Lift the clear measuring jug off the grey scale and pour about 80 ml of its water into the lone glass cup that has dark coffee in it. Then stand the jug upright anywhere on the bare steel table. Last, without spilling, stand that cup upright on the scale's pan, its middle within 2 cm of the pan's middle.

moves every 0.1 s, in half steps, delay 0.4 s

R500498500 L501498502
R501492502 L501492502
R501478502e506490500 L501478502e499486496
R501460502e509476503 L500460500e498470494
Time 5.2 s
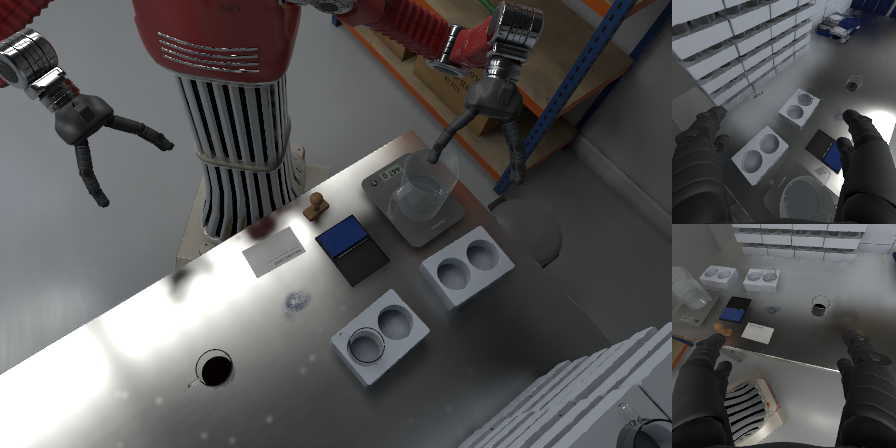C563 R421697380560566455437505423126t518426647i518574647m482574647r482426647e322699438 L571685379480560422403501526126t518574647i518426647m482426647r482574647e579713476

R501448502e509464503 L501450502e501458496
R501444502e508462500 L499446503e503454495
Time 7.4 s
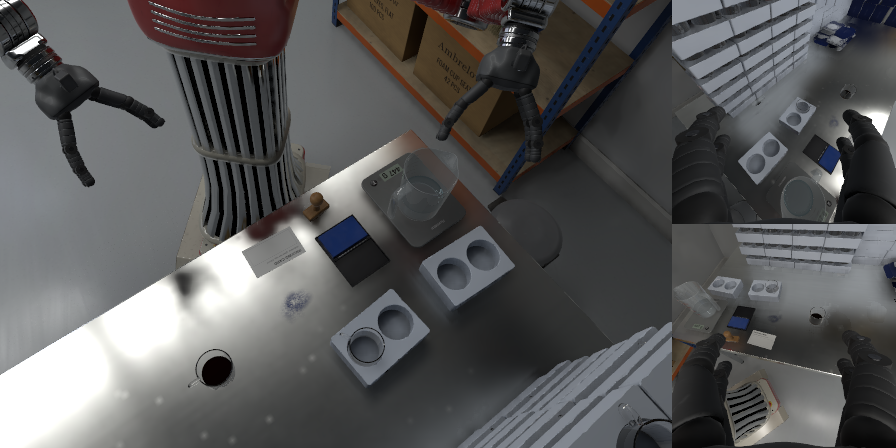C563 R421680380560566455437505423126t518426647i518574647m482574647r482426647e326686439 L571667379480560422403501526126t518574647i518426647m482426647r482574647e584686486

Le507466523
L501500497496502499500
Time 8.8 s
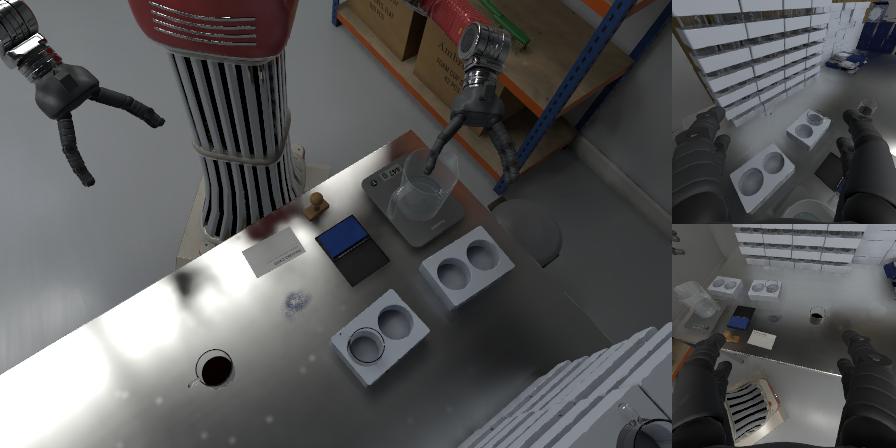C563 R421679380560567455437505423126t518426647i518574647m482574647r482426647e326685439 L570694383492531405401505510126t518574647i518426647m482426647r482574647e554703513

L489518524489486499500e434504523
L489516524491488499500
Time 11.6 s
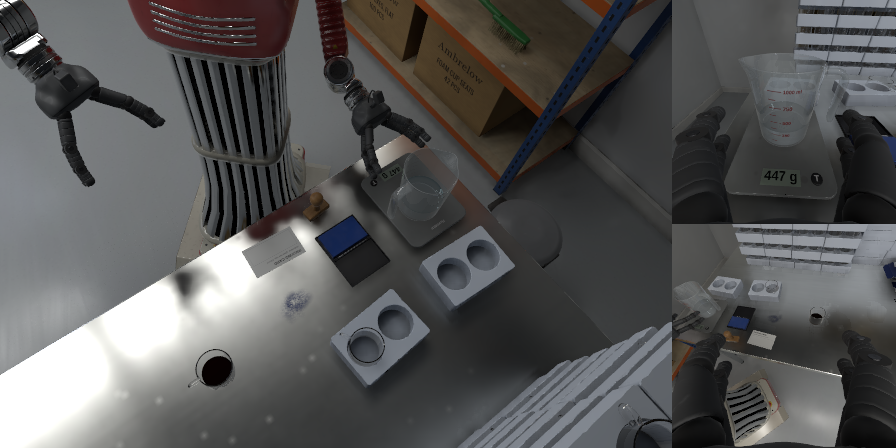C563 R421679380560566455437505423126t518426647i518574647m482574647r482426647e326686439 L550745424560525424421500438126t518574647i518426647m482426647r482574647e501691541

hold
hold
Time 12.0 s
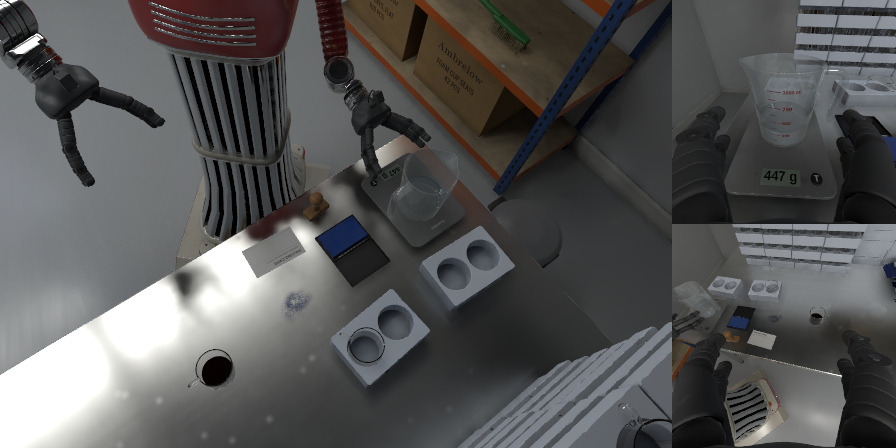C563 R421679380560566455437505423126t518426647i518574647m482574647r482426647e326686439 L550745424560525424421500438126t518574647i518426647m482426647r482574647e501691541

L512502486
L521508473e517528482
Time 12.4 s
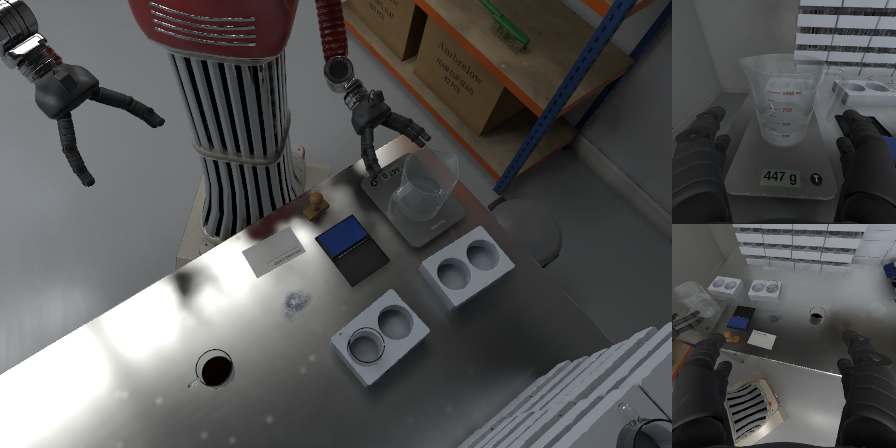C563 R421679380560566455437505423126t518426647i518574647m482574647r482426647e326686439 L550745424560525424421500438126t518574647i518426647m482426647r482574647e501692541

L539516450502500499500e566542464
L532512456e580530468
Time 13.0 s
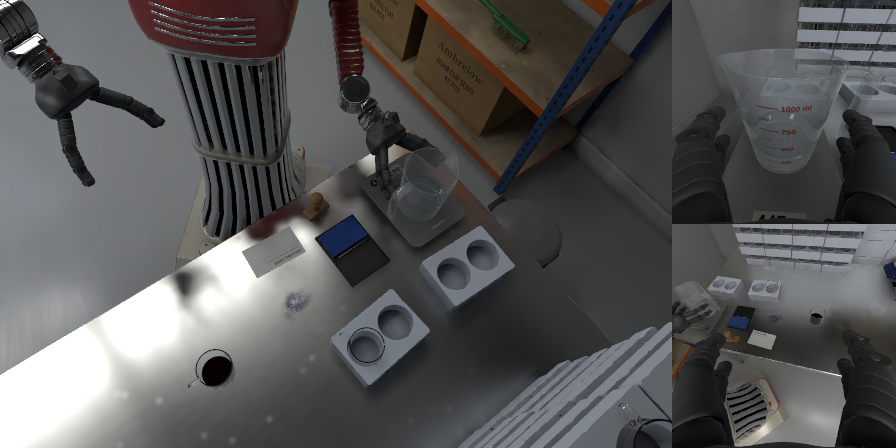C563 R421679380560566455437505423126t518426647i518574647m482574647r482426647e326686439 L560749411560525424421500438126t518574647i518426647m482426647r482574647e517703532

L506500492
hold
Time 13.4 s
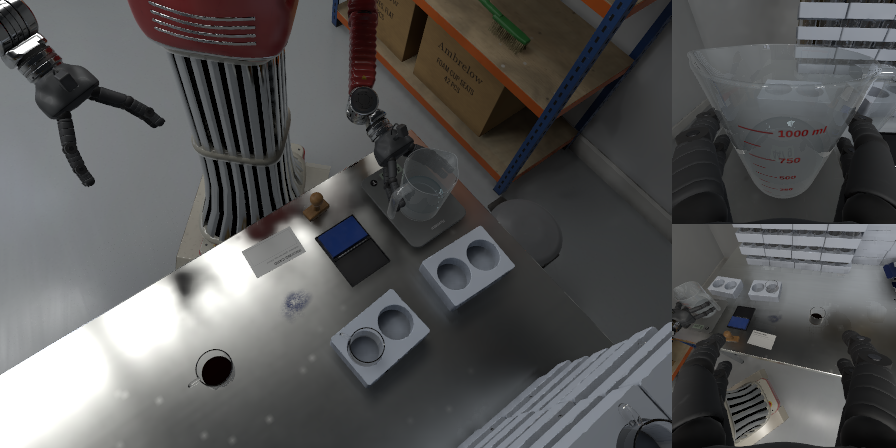C563 R421680380560566455437505423126t518426647i518574647m482574647r482426647e326686439 L564751406560526424421500438126t518574647i518426647m482426647r482574647e528705527

hold
Lt500496500i500504500m500504500r500496500
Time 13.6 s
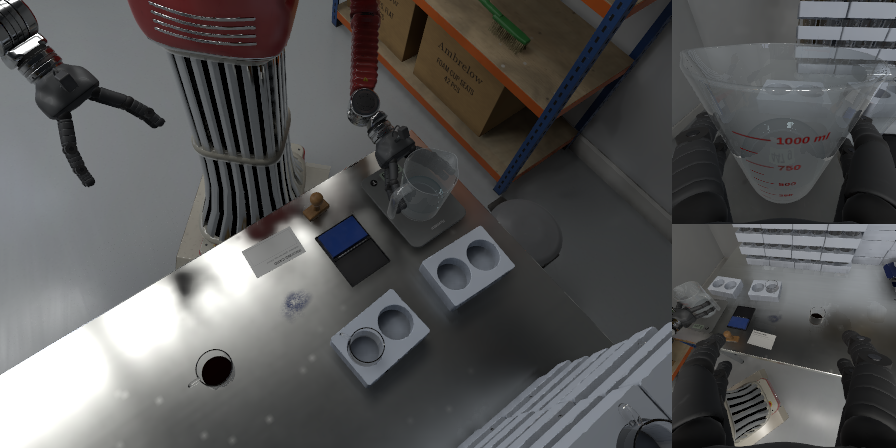C563 R421679380560566455437505423126t518426647i518574647m482574647r482426647e326686439 L564751406560526424421500438126t518574647i518426647m482426647r482574647e529705527

Lt500495500i500505500m500505500r500495500
Lt500495500i500505500m500505500r500495500
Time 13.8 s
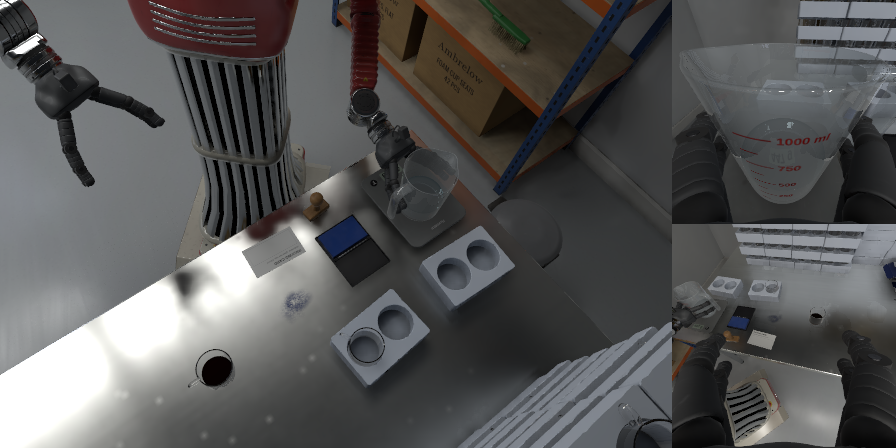C563 R421679380560566455437505423126t518426647i518574647m482574647r482426647e326686439 L564751406560526424421500438126t518574647i518426647m482426647r482574647e529705527

Lt500496500i500499500m500504500r500496500
Lt500497500m500505500r500495500
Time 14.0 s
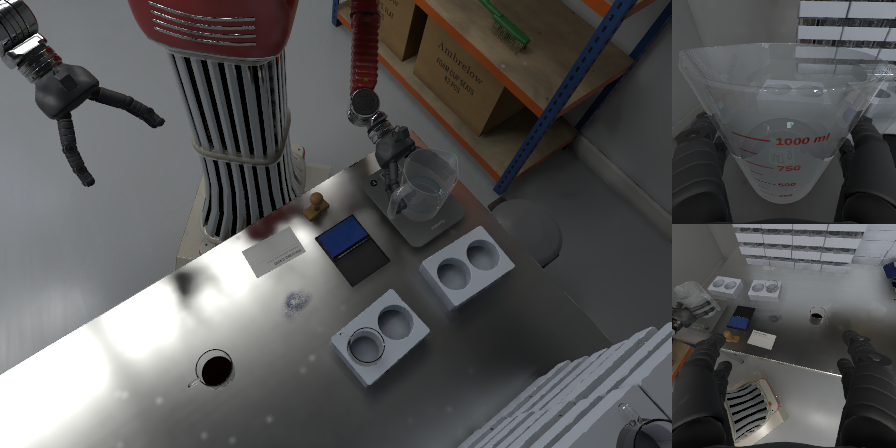C563 R421679380560566455437505423126t518426647i518574647m482574647r482426647e326686439 L564751406560526424421500438126t518573647i518427647m482427647r482573647e529705527

Lt500497500
Lt500497500m500504500r500496500
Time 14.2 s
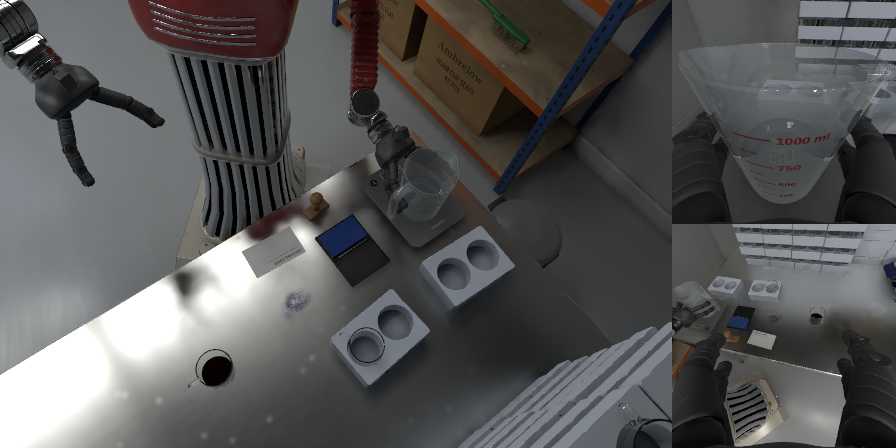C563 R421679380560566455437505423126t518426647i518574647m482574647r482426647e326686439 L564751406560526424421500438124t518569647i518430646m482431647r482569647e529705527

Lt500497500m500504500r500496500
Lm500499500r500496500
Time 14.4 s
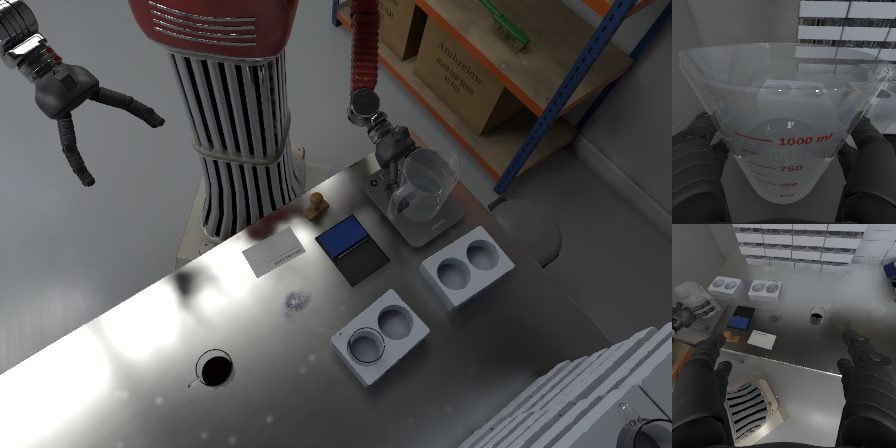C563 R421679380560566455437505423126t518426647i518574647m482574647r482426647e326686439 L564751406560526424421500438123t518567647i518428646m482433647r482567647e529705527

Lt500498500m500499500r500496500
Lt500498500r500496500
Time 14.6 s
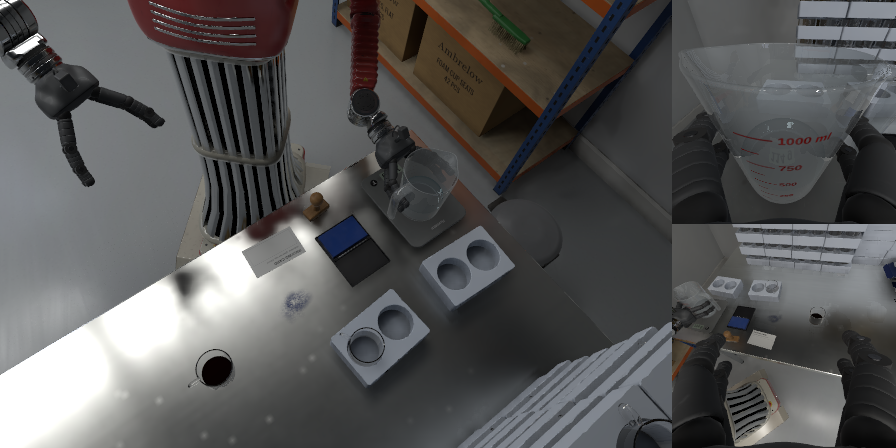C563 R421679380560566455437505423126t518426647i518574647m482574647r482426647e326686439 L564751406560526424421500438122t518565647i518428647m482435647r482564647e529705527

Lt500498500r500501500
Lt500498500
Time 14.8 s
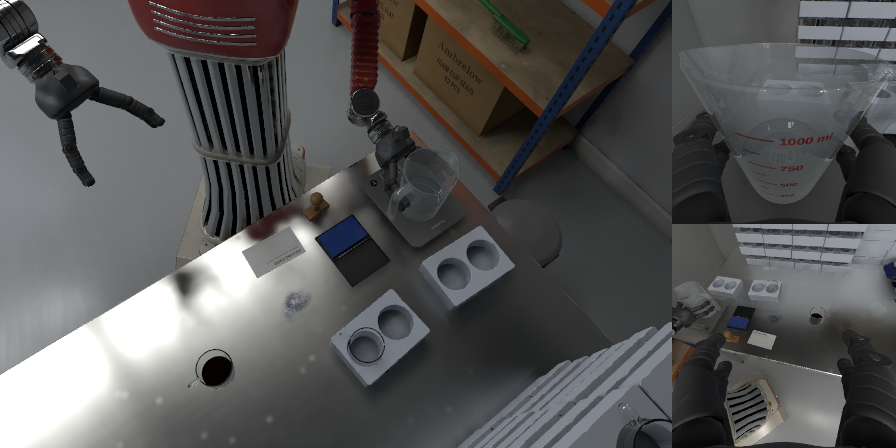C563 R421679380560566455437505423126t518426647i518574647m482574647r482426647e326686439 L564751406560526424421500438120t518563647i518428647m482436647r482561647e529705527

Lt500498500
Lt500501500i500501500
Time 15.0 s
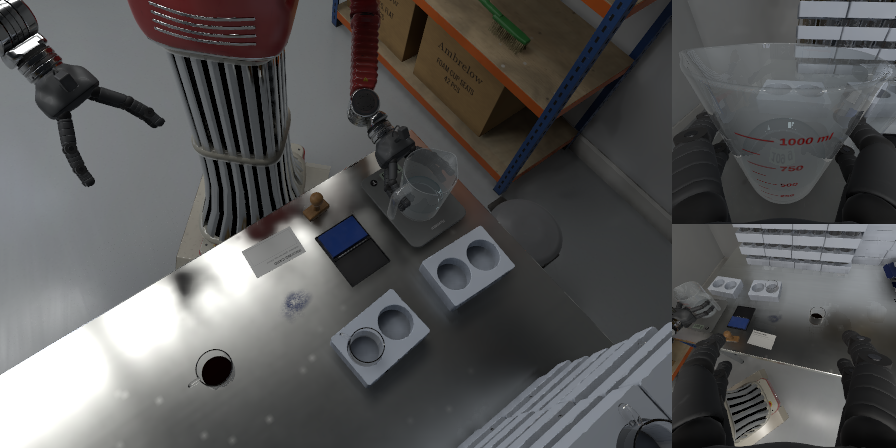C563 R421679380560566455437505423126t518426647i518574647m482574647r482426647e326686439 L564751406560526424421500438118t518562647i518428647m482435647r482560647e529705527

Lt500493501i500516504m500515502r500485501
Lt500482502i500532506m500531503r500469501
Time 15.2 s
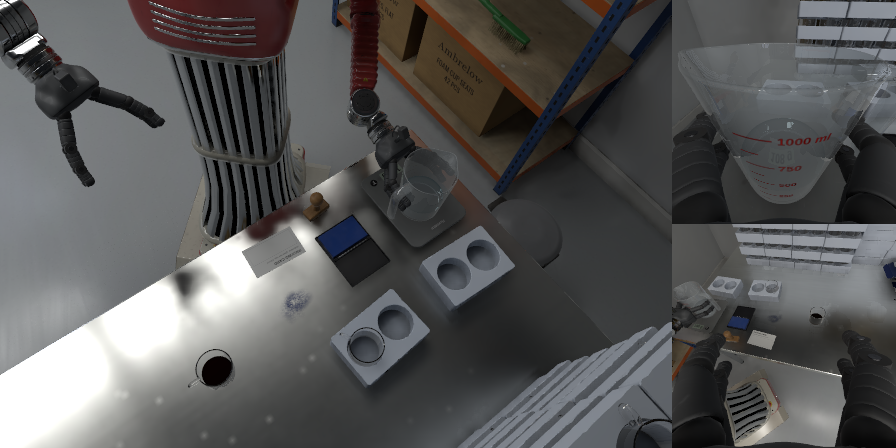C563 R421679380560566455437505423126t518426647i518574647m482574647r482426647e326686439 L564751406560526424421500438118t518561647i518428647m482435647r482561647e529705527

Lt500473501i500543504m500542500r500459498
L500492500i500540504e513496500
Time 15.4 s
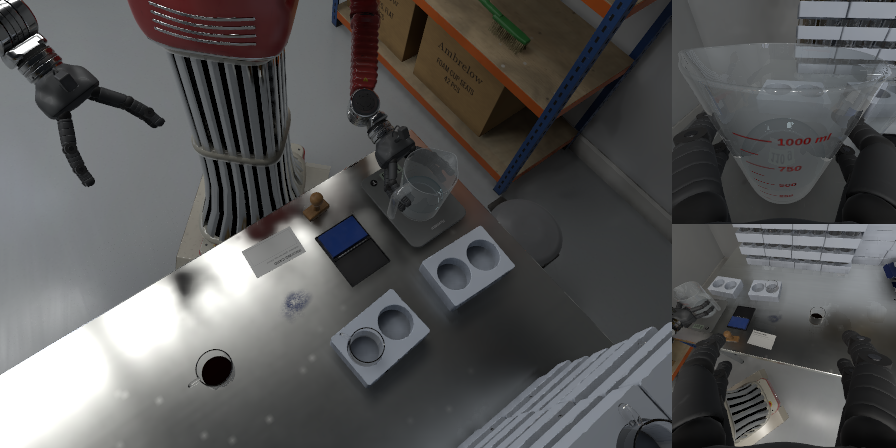C563 R421679380560566455437505423126t518426647i518574647m482574647r482426647e326686439 L564751406560526424421500438117t518561647i518428647m482435647r482561647e529705527

L500482500e534488500
L499462498499500503500e556478499
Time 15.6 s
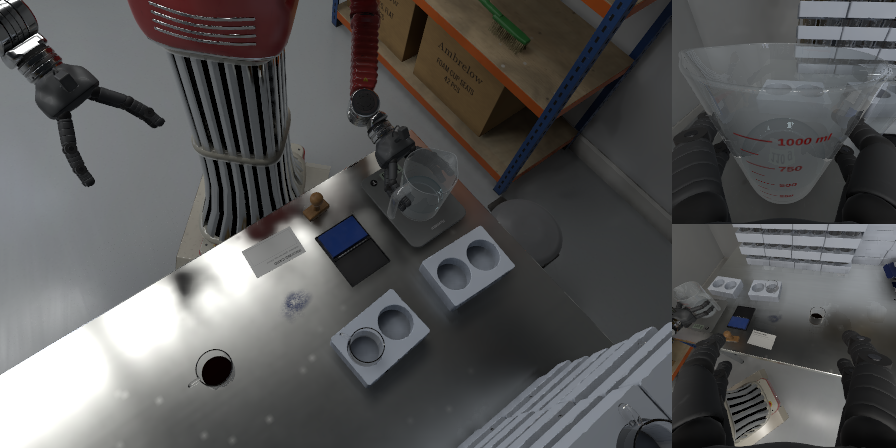C563 R421679380560566455437505423126t518426647i518574647m482574647r482426647e326686439 L564751406560526424421500438112t518560647i518432648m482438647r482558647e529705527

L499442496495500506500e573466500
L491428492494502508500e580460494
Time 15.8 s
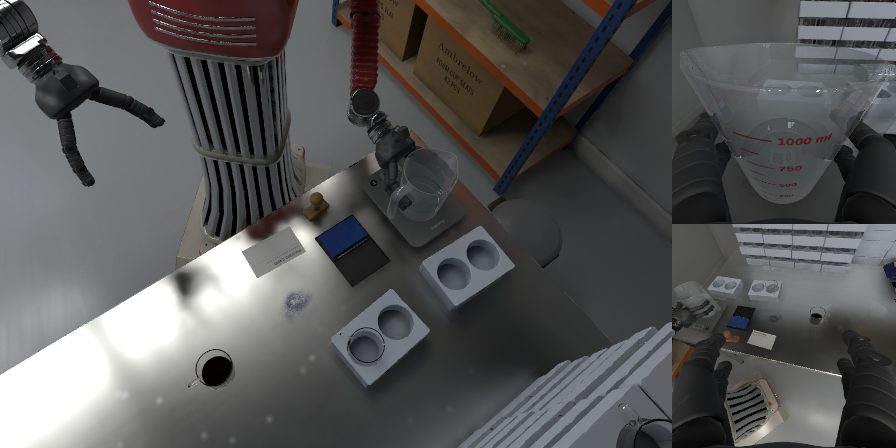C563 R421679380560566455437505423126t518426647i518574647m482574647r482426647e326686439 L564751406560526424421500438110t518559647i518433648m482438647r482558647e529705527

L482416483493504511500e581460485
L474428477493504511500e570474476
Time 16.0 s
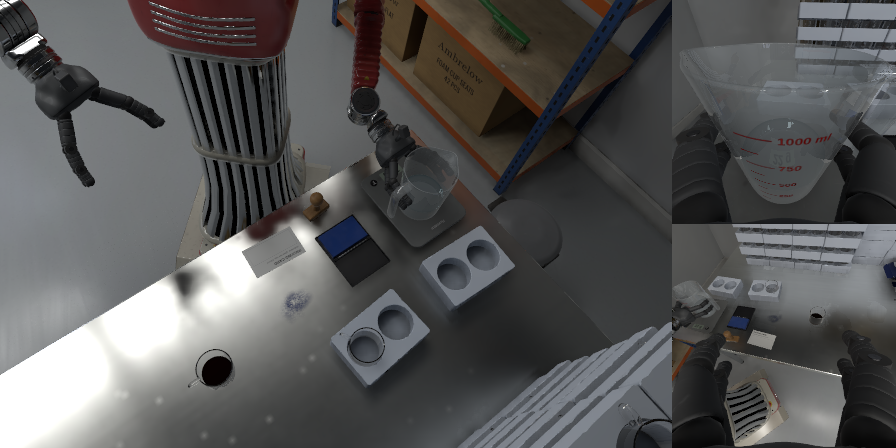C563 R421679380560566455437505423126t518426647i518574647m482574647r482426647e326686439 L564748406559526424421499438111t518559647i518432648m482438647r482558647e535702527

L471450474494506508500e557488469
L479472479495504504500e538498473
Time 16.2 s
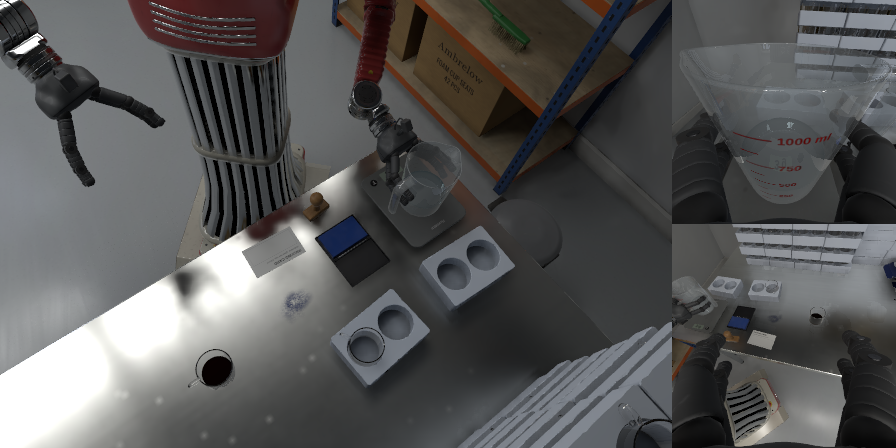C563 R421679380560566455437505423126t518426647i518574647m482574647r482426647e326686439 L563740405558526423421496439111t518559647i518432648m482438647r482558647e544698527

L486484488496504501500e521498481
L494492494
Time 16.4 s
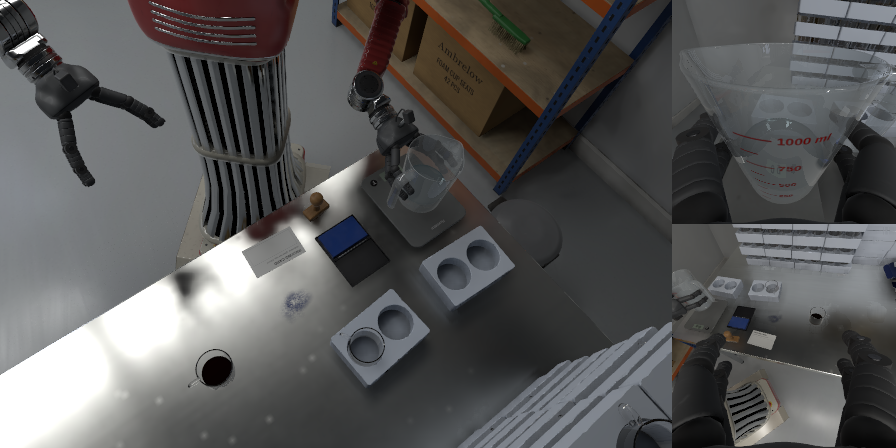C563 R421679380560566455437505423126t518426647i518574647m482574647r482426647e326685439 L560733402556527421420491440111t518559647i518432648m482438647r482558647e552695524

R499498503
hold
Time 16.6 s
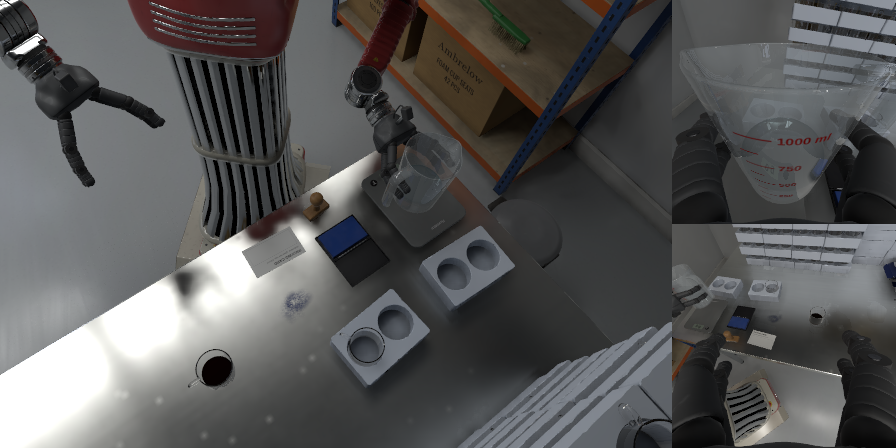C563 R421680380560566455437505423126t518426647i518574647m482574647r482426647e326686439 L558730400554527420419488442111t518559647i518432648m482438647r482557647e556694521

L499496503
hold
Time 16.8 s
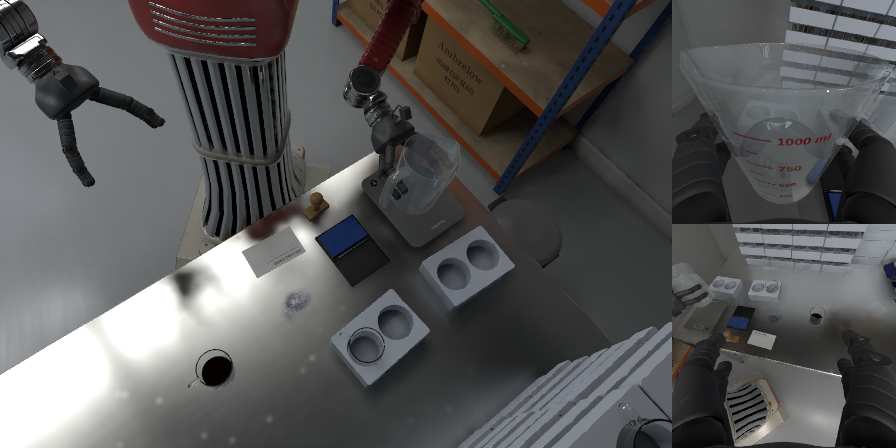C563 R421679380560566455437505423126t518426647i518574647m482574647r482426647e326685439 L557729399553526419419488443111t518559647i518432648m482438647r482557647e558694520

L497496499
L494496494499504503500e519494488
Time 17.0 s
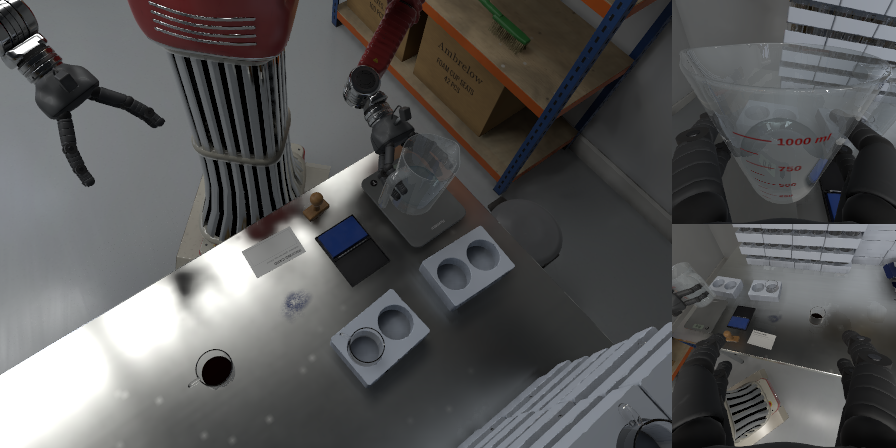C563 R421679380560566455437505423126t518426647i518574647m482574647r482426647e326685439 L557729399553526419419488443111t518559647i518432648m482438647r482557647e558694520

L487494485499510504500e540484475
L480494477497516505500e554478464
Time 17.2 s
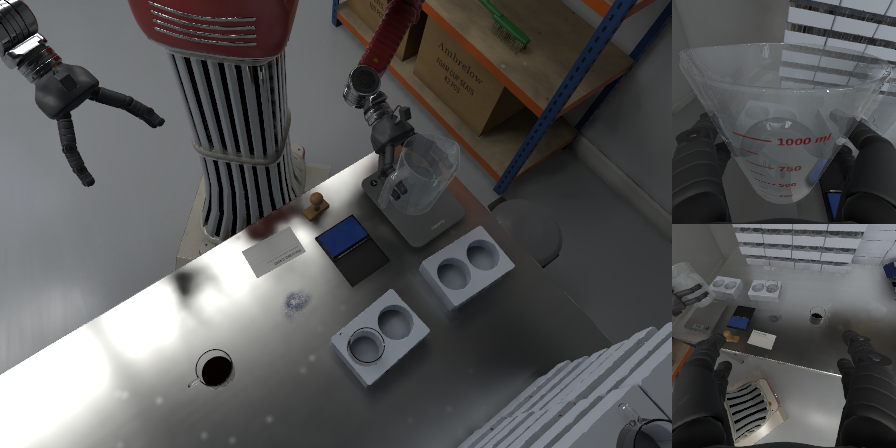C563 R421679380560566455437505423126t518426647i518574647m482574647r482426647e326685439 L557729399553526419419488443111t518559647i518432648m482438647r482557647e558694520

L471492467496524508500e568468449
L465492461497530509500e581456432
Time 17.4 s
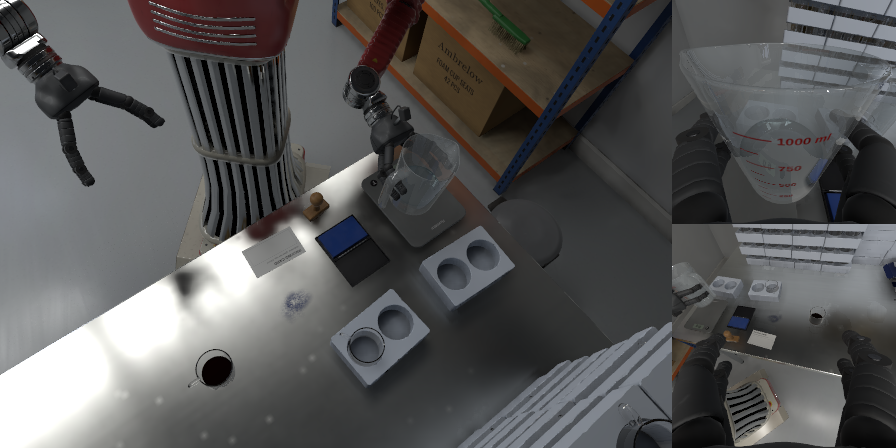C563 R421680380560566455437505423126t518426647i518574647m482574647r482426647e326686439 L556729398552526419418487444111t518559647i518432648m482438647r482557647e559694519

L462490458497534509500e576452430
L462492458498536507500e557458442
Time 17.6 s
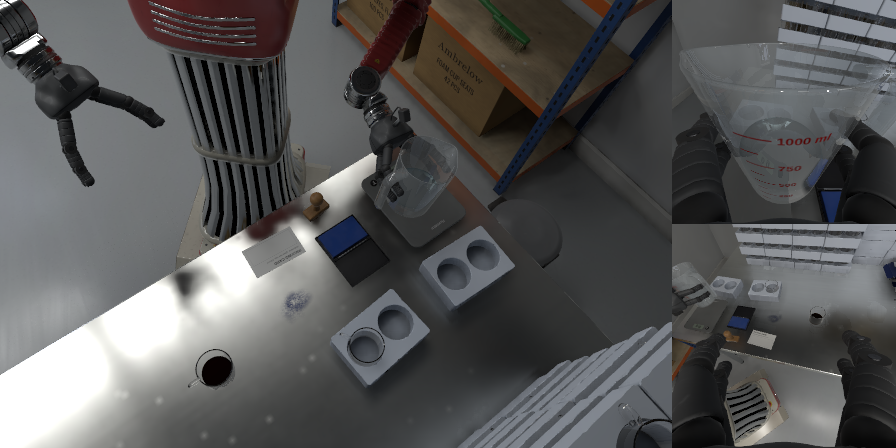C563 R421679380560566455437505423126t518426647i518574647m482574647r482426647e326686439 L554729396547527416415485449111t518559647i518432648m482438647r482557647e565692515

L463490461498536507500
L463488463498538507500
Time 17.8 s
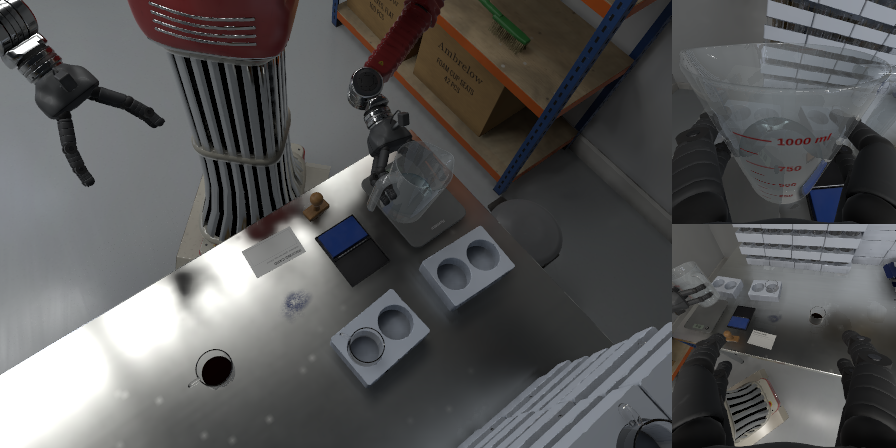C563 R421679380560566455437505423126t518426647i518574647m482574647r482426647e326686439 L550728391536527411411482459111t518559647i518432648m482438647r482557647e573687508

L464490465500538506500
L465492467499536504500
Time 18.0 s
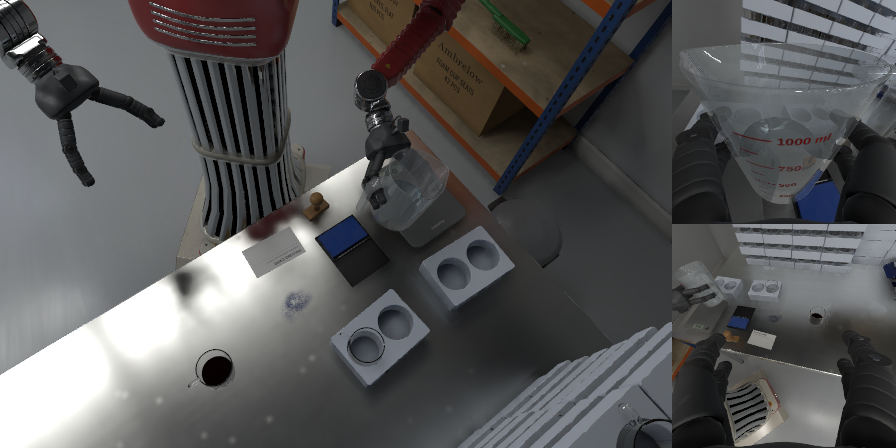C563 R421679380560566455437505423126t518426647i518574647m482574647r482426647e326686439 L545728386523527406407479471111t518559647i518432648m482438647r482557647e580683501

L465490467499536504500
L463490468499538504500i500538504
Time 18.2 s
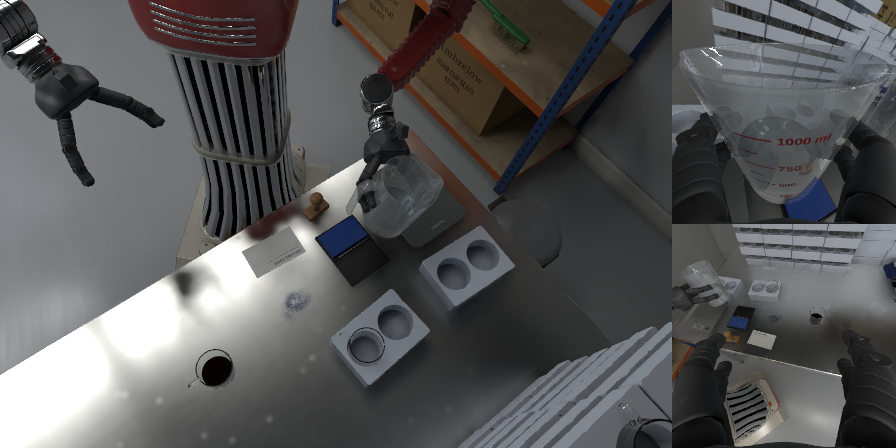C563 R421679380560566455437505423126t518426647i518574647m482574647r482426647e326686439 L540727382508527404404476485111t518559647i518432648m482438647r482557647e584679497

L460490466501540502500
L461492468501538502500
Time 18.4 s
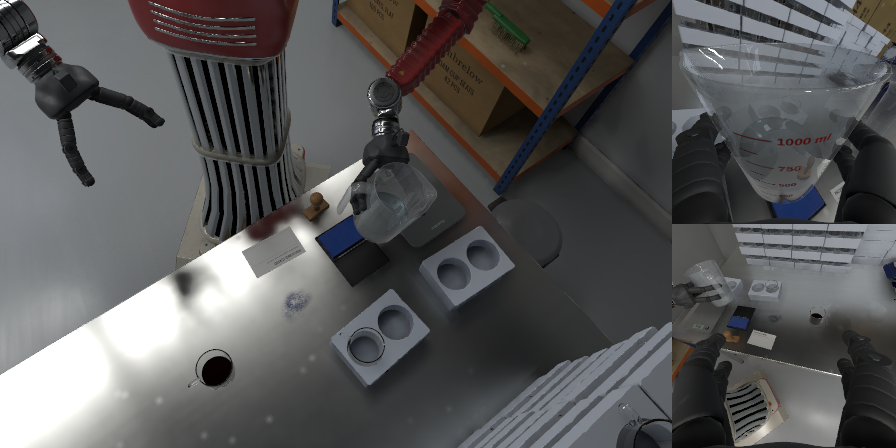C563 R421680380560566455437505423126t518426647i518574647m482574647r482426647e326686439 L536727378494527404403474499111t518559647i518432648m482438647r482557647e587676493

L459490469501536502500
L455492470501538502500
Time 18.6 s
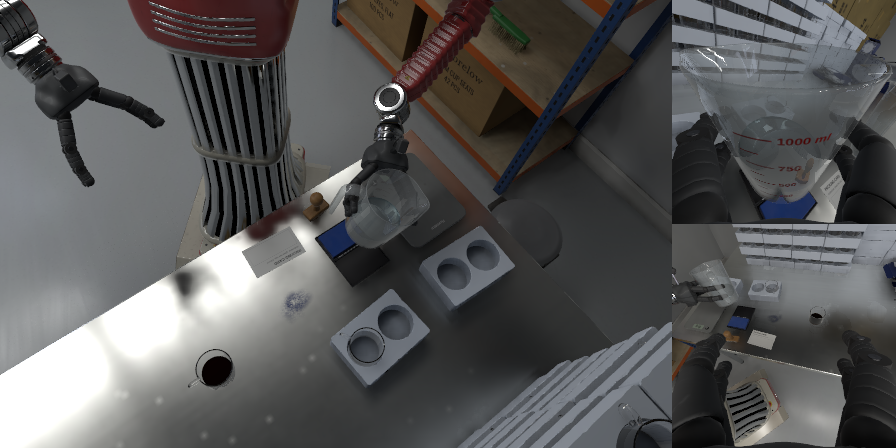C563 R421679380560566455437505423126t518426647i518574647m482574647r482426647e326686439 L531726375480526405405473512111t518559647i518432648m482438647r482557647e588674489

L452492469500538500500
L450494468500536500500
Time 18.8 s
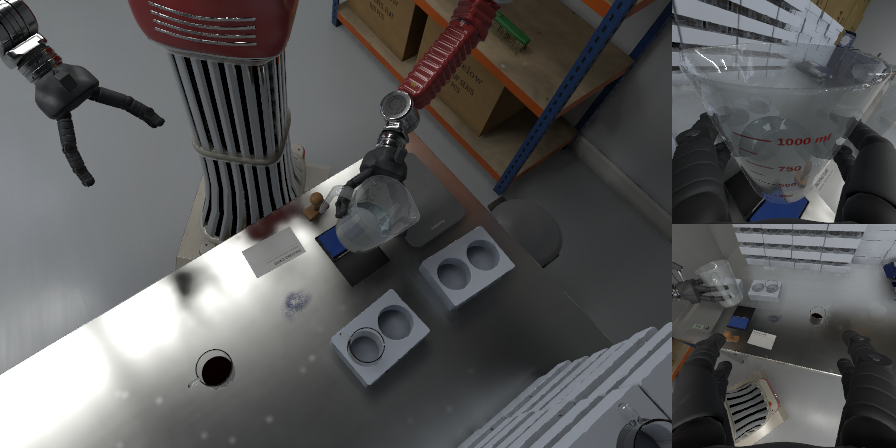C563 R421680380560566455437505423126t518426647i518574647m482574647r482426647e326686439 L527726371467526409408472526111t518559647i518432648m482438647r482557647e589674485

L444494467498538501500
L437494467498538501500
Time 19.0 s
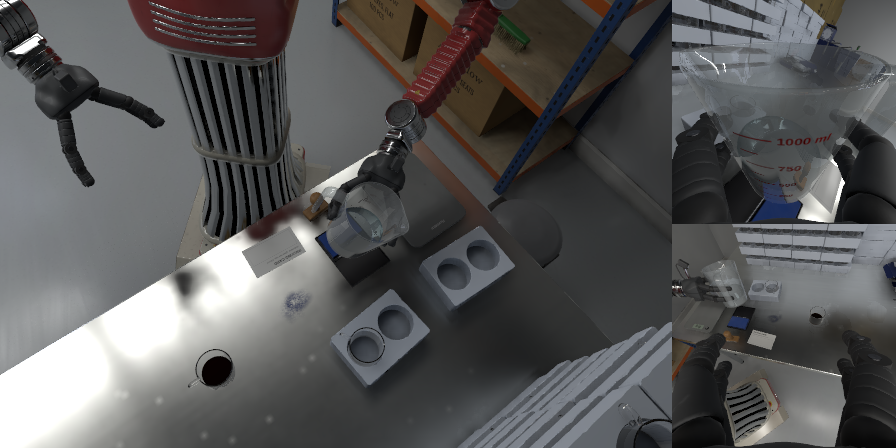C563 R421679380560566455437505423126t518426647i518574647m482574647r482426647e326686439 L521725368454526415412472539111t518559647i518432648m482438647r482557647e588679483

L428496466500538500500
L419500463502538499500
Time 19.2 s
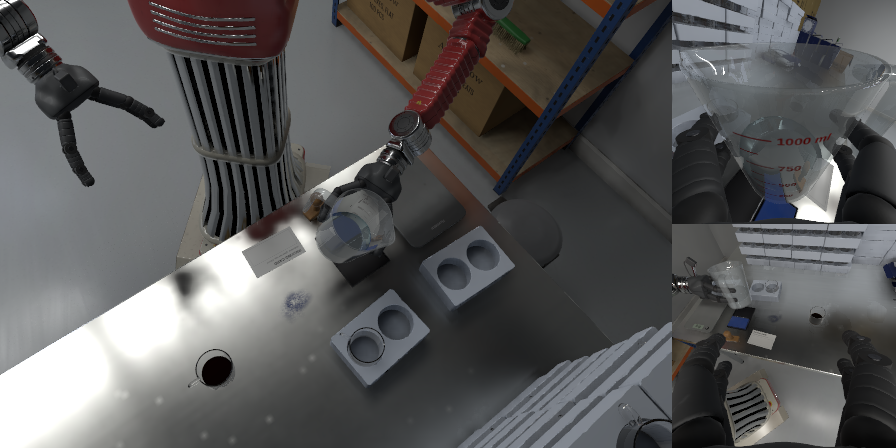C563 R421679380560566455437505423126t518426647i518574647m482574647r482426647e326686439 L515725364443526423419472551111t518559647i518432648m482438647r482557647e585686480

L409502457503536501500
L400506456505534503500e447548399
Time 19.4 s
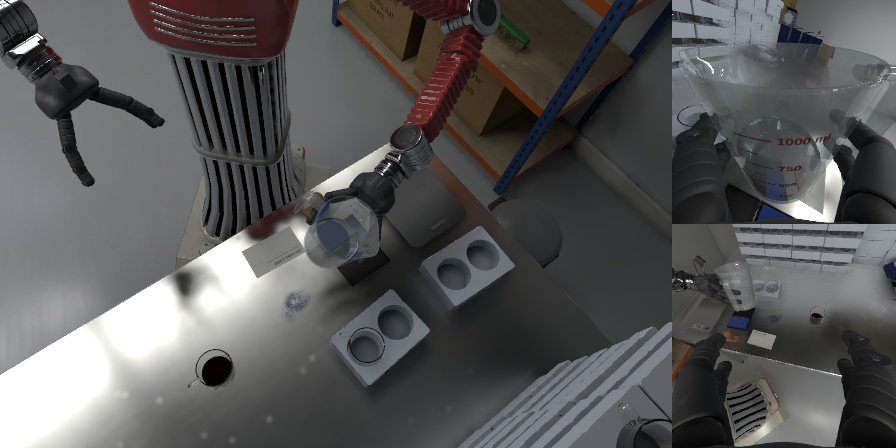C563 R421679380560566455437505423126t518426647i518574647m482574647r482426647e326686439 L508725361432526432427472562111t518559647i518432648m482438647r482557647e580694475

L391512455508530504500e432548398
L389518455513522507500
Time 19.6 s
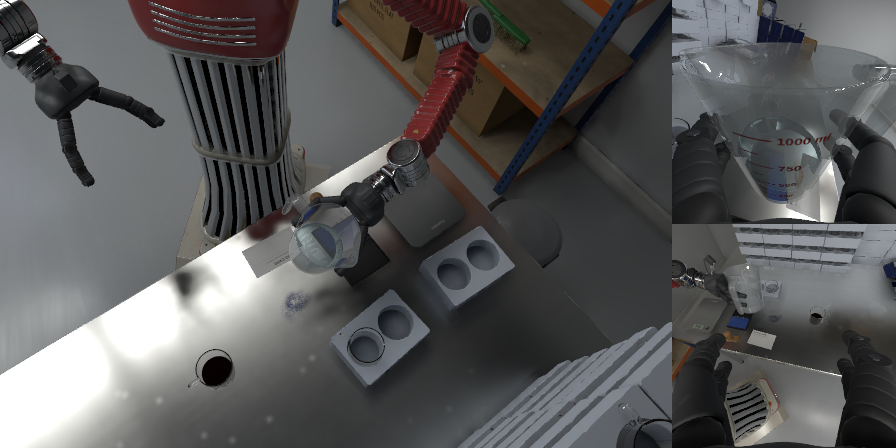C563 R421679380560566455437505423126t518426647i518574647m482574647r482426647e326685439 L499725357423526442437472572111t518559647i518432648m482438647r482557647e578698465

L389524455519518509500
L396530457524512511500
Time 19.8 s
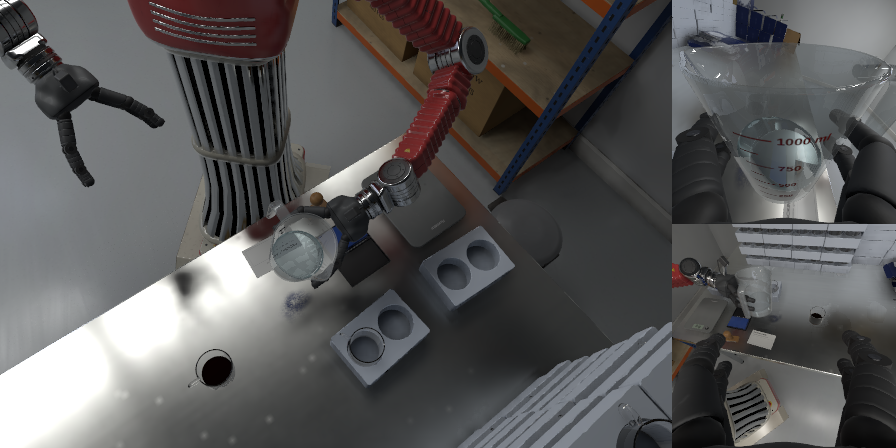C563 R421680380560567455437505423126t518426647i518574647m482574647r482426647e326686439 L488727352416527453447470579111t518559647i518432648m482438647r482557647e572703454

L405534459529508514500
L419534463534504514500
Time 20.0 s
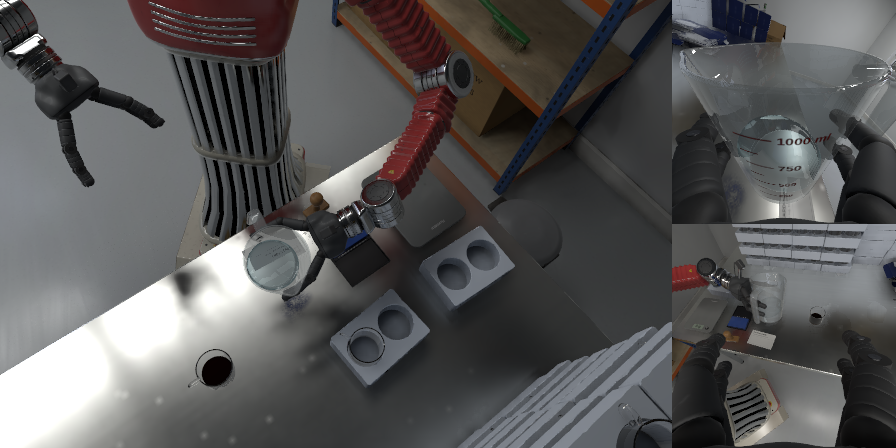C563 R421679380560566455437505423126t518426647i518574647m482574647r482426647e326685439 L476729347411526463455466582111t518559647i518432648m482438647r482557647e564708443

L440528469531502513500
L457524476529500512500
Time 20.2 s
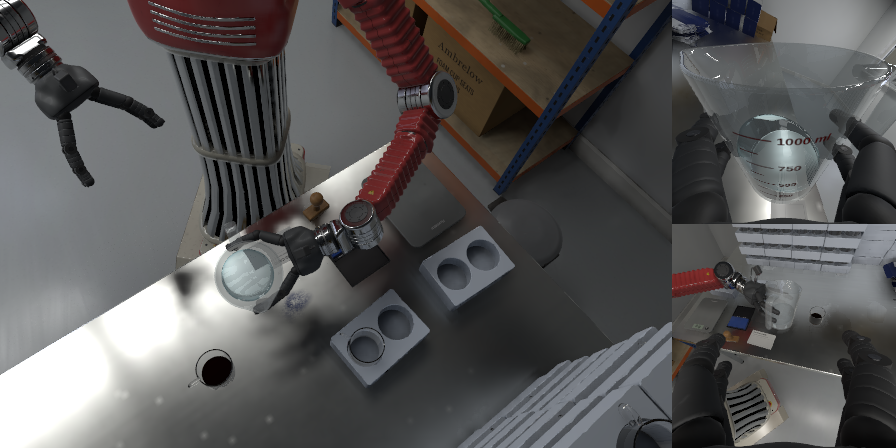C563 R421680380560567455437505423126t518426647i518574647m482574647r482426647e326685439 L465733342408526470461457581111t518559647i518432648m482438647r482557647e555711434

L469518482524500511500
L479512488517500507500
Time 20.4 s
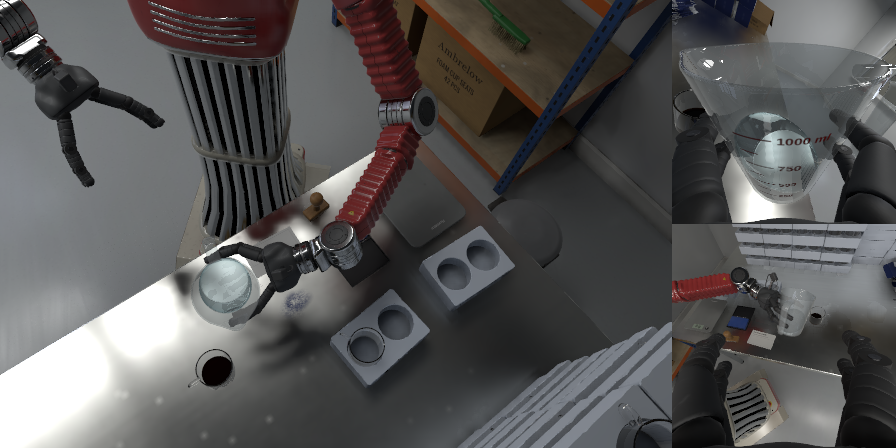C563 R421680379560567455437505423126t518426647i518574647m482574647r482426647e326685439 L455737338406524475466444576111t518559647i518432648m482438647r482557647e545713427

L485508492512498505500
L487506493512498505500
